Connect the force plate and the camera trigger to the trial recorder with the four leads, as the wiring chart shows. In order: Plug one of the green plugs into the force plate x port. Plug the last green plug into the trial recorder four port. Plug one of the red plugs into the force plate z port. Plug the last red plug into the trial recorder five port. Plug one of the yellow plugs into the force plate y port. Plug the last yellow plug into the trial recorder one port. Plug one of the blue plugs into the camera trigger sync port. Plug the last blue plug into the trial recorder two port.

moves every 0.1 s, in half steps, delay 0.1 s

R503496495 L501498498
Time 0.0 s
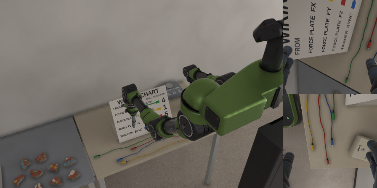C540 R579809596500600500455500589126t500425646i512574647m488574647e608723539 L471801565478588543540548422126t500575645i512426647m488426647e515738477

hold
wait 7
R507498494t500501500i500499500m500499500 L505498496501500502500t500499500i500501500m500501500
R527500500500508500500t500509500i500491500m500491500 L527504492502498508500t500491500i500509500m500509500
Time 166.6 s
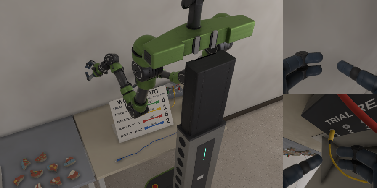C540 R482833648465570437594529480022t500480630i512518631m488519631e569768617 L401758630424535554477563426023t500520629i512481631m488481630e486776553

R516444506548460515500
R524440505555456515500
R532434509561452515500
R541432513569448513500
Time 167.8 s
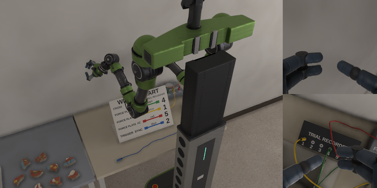C540 R506808659474595517563503578022t500479630i512518631m488519631e583777600 L401758630424535554477563426023t500520629i512481631m488481630e486776553

R600482523581442486500
R602486514576438482500
R602490507572436477500
R602492501568432470500
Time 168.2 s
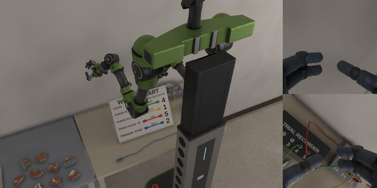C540 R524805664468580550530458586022t500479630i512518631m488519631e595780585 L401758630424535554477563426023t500520629i512481631m488481630e486776553

R600494493565430464500
R598496486558428458500
R596498480553428453500
R594502472545426449500
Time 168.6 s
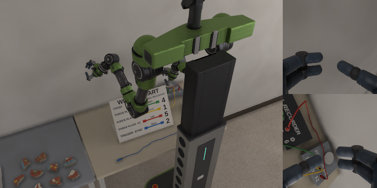C540 R539804663460568562487429570022t500479630i512518631m488519631e604780573 L401758630424535554477563426023t500520629i512481631m488481630e486776553

R590506467538426445500
R586510460531424441500
R581512455524424439500
R578516452517422437500
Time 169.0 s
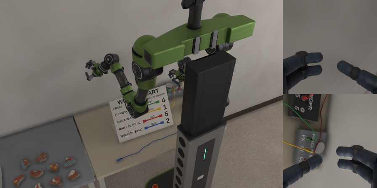C540 R553805658456569557442429540022t500479630i512518631m488519631e610778562 L401758630424535554477563426023t500520629i512481631m488481630e486776553

R572520448511422436500
R567524445504422436500
R560526441500422435500
R555528438494420437500
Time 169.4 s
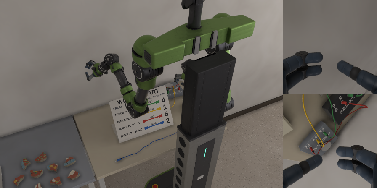C540 R562808651459580544414450509022t500479630i512518631m488519631e613776557 L401758630424535554477563426023t500520629i512481631m488481630e486776553

R550532435490420438500
R545536435486420439500
R540540432483420442500
R537542433481418443500
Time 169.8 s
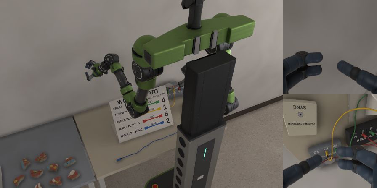C540 R570814640473593525406481470022t500479630i512518631m488519631e619774553 L401758630424535554477563426023t500520629i512481631m488481630e486776553

R532542432478418446500
R528544433477416449500
R528546431475416449500
R525548434473416452500
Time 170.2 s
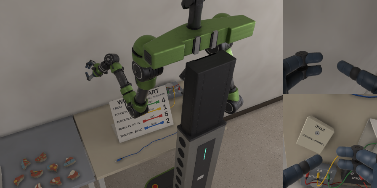C540 R577822628499600504431502428022t500479630i512518631m488519631e627772553 L401758630424535554477563426023t500520629i512481631m488481630e486776553

R523552435473416452500
R521554437471416452500
R522556439472416454500
R520556442472416454500
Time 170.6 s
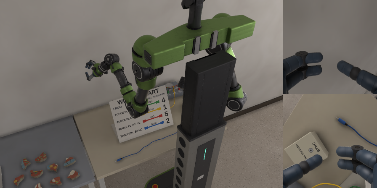C540 R580829619523597495466504406022t500479630i512518631m488519631e633771557 L401758630424535554477563426023t500520629i512481631m488481630e486776553

R522558446471414457500
R520560448471414457500
R521562452471414458500
R521564456473416458500
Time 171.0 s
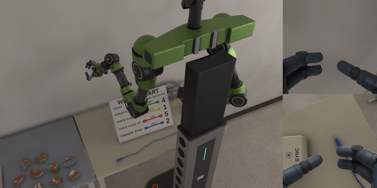C540 R584839610551586499517489402022t500479630i512518631m488519631e639770568 L401758630424535554477563426023t500520629i512481631m488481630e486776553

R520564463474418460500
R520560469477424463500
R517554474478432469500
R515544479482444474500
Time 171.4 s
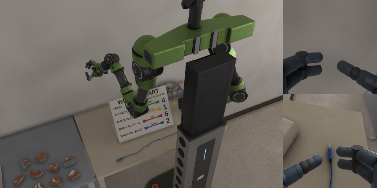C540 R588848605565575513549472418022t500479630i512518631m488519631e640771576 L401758630424535554477563426023t500520629i512481631m488481630e486776553

R512536484486454479500
R509528489489466484500
R508520491492474488500
R505512494
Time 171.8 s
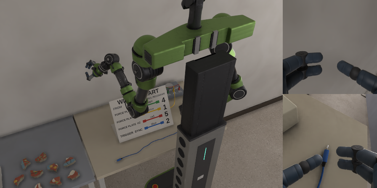C540 R590854603569569524564459435022t500479630i512518631m488519631e640771583 L401758630424535554477563426023t500520629i512481631m488481630e486776553

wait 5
R499500498
hold
hold
R502512501t500501500
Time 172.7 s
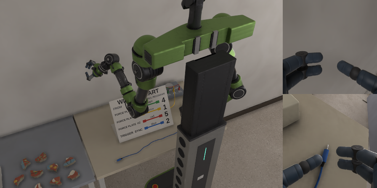C540 R590855603569567526566457438022t500479630i512518631m488519631e640771584 L401758630424535554477563426023t500520629i512481631m488481630e486776553

R504524505t500506497i500496498m500496498
R504532505499500502500t500503500i500497500m500497500
R505532503t500505498i500496499m500496499
R502528501t500511493i500491496m500491496
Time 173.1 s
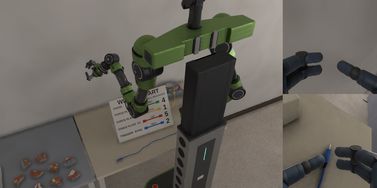C540 R590859604569568526566457438015t500484628i512515630m488516630e639772583 L401758630424535554477563426023t500520629i512481631m488481630e486776553

R502524499t500502500i500499500m500499500
R500518500t500506498i500495499m500495499
R502514499t500495505i500503503m500503503
R500510500i500503502
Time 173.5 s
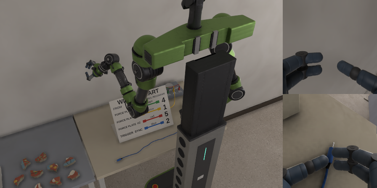C540 R590862604569568526566457439005t500490626i512511629m488512629e637772583 L401758630424535554477563426023t500520629i512481631m488481630e486776553

R501510498
hold
R501506498
Rt500498501
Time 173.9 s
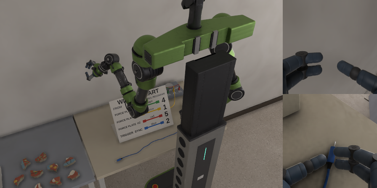C540 R590863604568568526566457439011t500486629i512514630m488514631e637772583 L401758630424535554477563426023t500520629i512481631m488481630e486776553

hold
Rt500497502
Rt500496502
hold
Rt500495502
Rt500503502i500495500m500495500
R501502498
R501502498499500498500t500503501i500495500m500495500
Rt500499501i500495500m500499500
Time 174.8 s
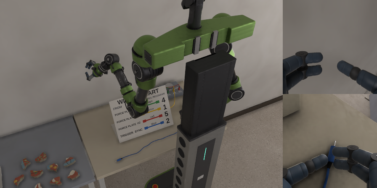C540 R590864604568568526566457438005t500489629i512511631m488512631e637772583 L401758630424535554477563426023t500520629i512481631m488481630e486776553

Ri500495500m500500499
Rt500500501i500500499m500498499
Rt500507496i500496497m500493496
Rt500514490i500491494m500487493
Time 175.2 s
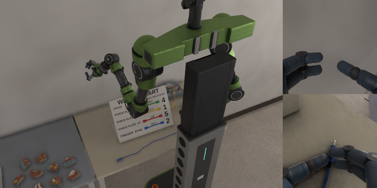C540 R590864604568568526566457439002t500490629i512507630m488512631e637773582 L401758630424535554477563426023t500520629i512481631m488481630e486776553

Rt500515488i500489493m500485491
Rt500509494i500495497m500487492
Rt500505498i500500501m500488494
hold
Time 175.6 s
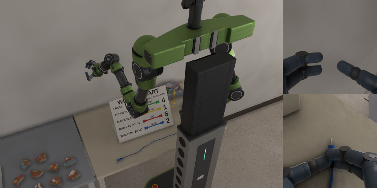C540 R590864604569568526566457439000t500493626i512501626m488512632e636773582 L401758630424535554477563426023t500520629i512481631m488481630e486776553

hold
Ri500499499
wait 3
R499498498
R499494498
R499486498
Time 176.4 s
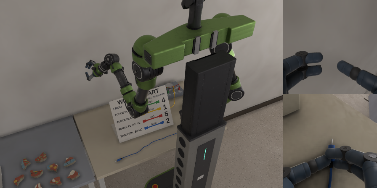C540 R590864604569568526566457439000t500493627i512502627m488512632e637773583 L401758630424535554477563426023t500520629i512481631m488481630e486776553

R502480499m500488493
R502474499
R502470499
R499466498
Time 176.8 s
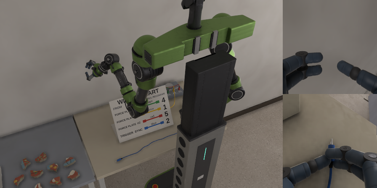C540 R590861604569568526566457439000t500493628i512502627m488512632e638772583 L401758630424535554477563426023t500520629i512481631m488481630e486776553

R501466498
R499466498
R499474498
hold
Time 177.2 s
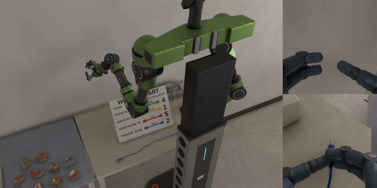C540 R590856604569568526566457439000t500493628i512502627m488512632e640771583 L401758630424535554477563426023t500520629i512481631m488481630e486776553

R501492498t500506498m500487492
hold
hold
hold
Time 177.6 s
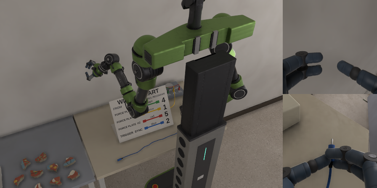C540 R590854604569568526566457439000t500493628i512502627m488511632e641771583 L401758630424535554477563426023t500520629i512481631m488481630e486776553

R502494501504506505500
R504488505508514512500
R507480508514524519500
R509476510516530527500
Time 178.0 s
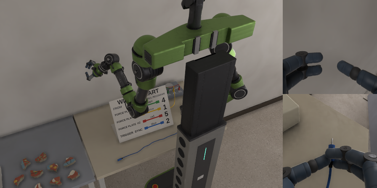C540 R590853604568569525565459436000t500493628i512502628m488512632e642770583 L401758630424535554477563426023t500520629i512481631m488481630e486776553

R512472511519534530500
R512468513520536532500
R510466514522538533500
R511466516523538535500
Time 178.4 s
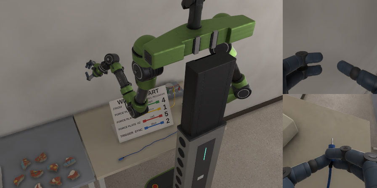C540 R592849606559578520556477421000t500493628i512502628m488512632e648766579 L401758630424535554477563426023t500520629i512481631m488481630e486776553

R509466518525540536500
R510466520526542538500i500498499m500486490
R509466522526544540500m500487491
R507466523527544542500m500486490
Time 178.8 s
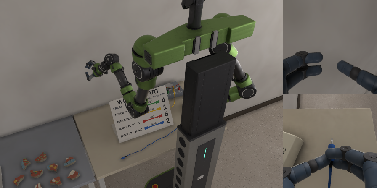C540 R593844609547586518539498408000t500493628i512502628m488511632e654763575 L401758630424535554477563426023t500520629i512481631m488481630e486776553

R505468526528544544500t500508495i500496498m500484489
R502470527528542544500t500510494i500495497m500483488
R500472529529542543500t500512493i500494496m500482487
R497474532530542545500t500514491i500493495m500480485
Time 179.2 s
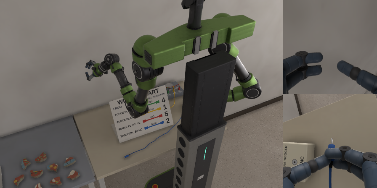C540 R593839614530593522514518403000t500493628i512501627m488512632e658759569 L401758630424535554477563426023t500520629i512481631m488481630e486776553

R497476532530540545500t500515489i500492494m500479484
R494478535529540548500
R494482535529540548500m500478484
R492484536529540548500t500512493i500495497m500480486
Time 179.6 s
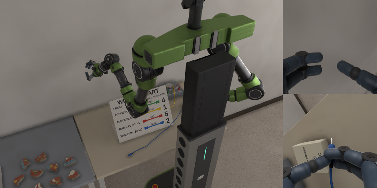C540 R592836620512594532486533407000t500493628i512499627m488512632e659756562 L401758630424535554477563426023t500520629i512481631m488481630e486776553

R490486536529538548500t500508496i500498498m500482488
R488488537527538550500t500506498i500499499m500484489
R486492537527536550500t500505499i500500499m500485490
R485494536525536551500t500505498
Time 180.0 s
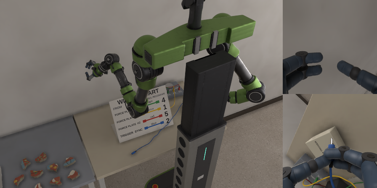C540 R590834625497590543460538417000t500493628i512500627m488512632e658756557 L401758630424535554477563426023t500520629i512481631m488481630e486776553

R485500534525534551500i500499499
R486504531523532550500
R486508529521530550500
R487512527518528547500
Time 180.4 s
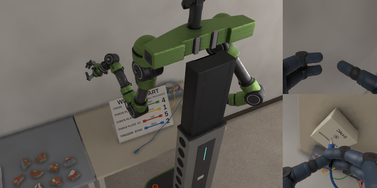C540 R587833632481579558433533433000t500493629i512501628m488511632e653757551 L401758630424535554477563426023t500520629i512481631m488481630e486776553

R488514522515524544500
R491514519513522538500
R492514515509516531500
R495510510507514525500
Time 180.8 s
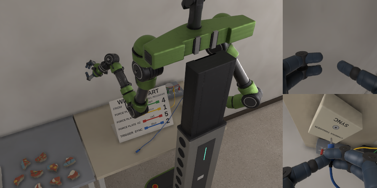C540 R585835635473570566420521445000t500493629i512501628m488511632e650759549 L401758630424535554477563426023t500520629i512481631m488481630e486776553

R497508505
hold
hold
hold
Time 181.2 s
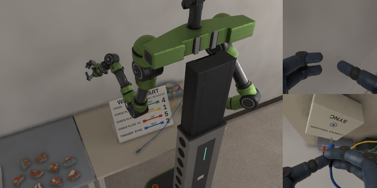C540 R584837637470565570415514450000t500493629i512501628m488511632e648760548 L401758630424535554477563426023t500520629i512481631m488481630e486776553

hold
R499504496501502504500
R499512496504502507500
R499518496505504511500
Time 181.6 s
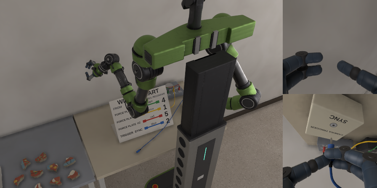C540 R584837637470565570414514450000t500493629i512501628m488511632e648760548 L401758630424535554477563426023t500520629i512481631m488481630e486776553

R499522496505504511500
R499520496
R499518496502502506500
R501514498
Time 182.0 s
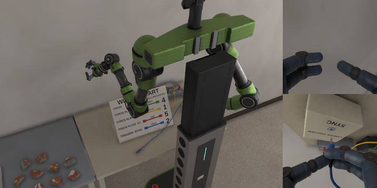C540 R584840637468561572413510452000t500493629i512501628m488511632e649761551 L401758630424535554477563426023t500520629i512481631m488481630e486776553

R501510498
hold
hold
R499500498
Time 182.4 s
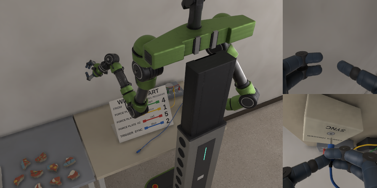C540 R584842637467561573412509453000t500493629i512501628m488511632e648761552 L401758630424535554477563426023t500520629i512481631m488481630e486776553

hold
hold
hold
hold
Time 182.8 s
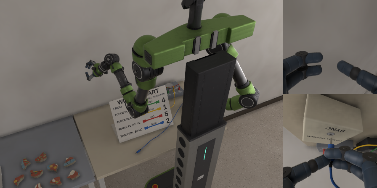C540 R584842637467561572412509453000t500493629i512501628m488511632e648761552 L401758630424535554477563426023t500520629i512481631m488481630e486776553

R500500500502500499500
R500502500
R500506500503500497500
R500508500
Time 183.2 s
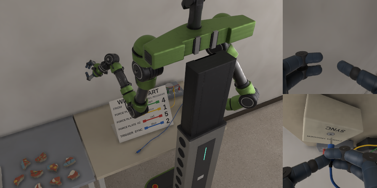C540 R584842637467560573412510453000t500493629i512501628m488511632e648762553 L401758630424535554477563426023t500520629i512481631m488481630e486776553

R500510500
R500510500
R500510500
R501508498
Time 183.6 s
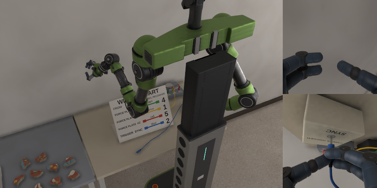C540 R584844637468560573412511453000t500493629i512501628m488511632e648762554 L401758630424535554477563426023t500520629i512481631m488481630e486776553

hold
hold
hold
hold
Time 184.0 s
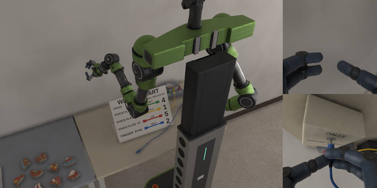C540 R584845637468560573412511453000t500493629i512501628m488511632e647763554 L401758630424535554477563426023t500520629i512481631m488481630e486776553

R500504500
R500506500t500507497i500497498m500484488
R500508500t500509495i500496497m500482487
R502508499t500511493i500494496m500481485
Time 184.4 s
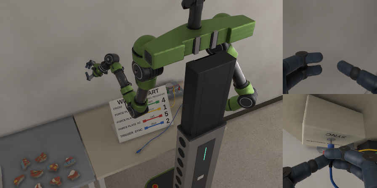C540 R584845637468560573412511453000t500493629i512501628m488511632e647763554 L401758630424535554477563426023t500520629i512481631m488481630e486776553

R502508499t500513492i500493495m500480484
Rt500515490i500492494m500478483
R500506500m500478482
Rt500516489i500492494m500477482
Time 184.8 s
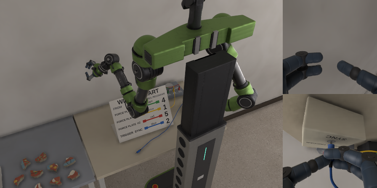C540 R584846637468560573412511453000t500493629i512499627m488511632e646763554 L401758630424535554477563426023t500520629i512481631m488481630e486776553

R502508499
R502510499
R502512499
R501514498
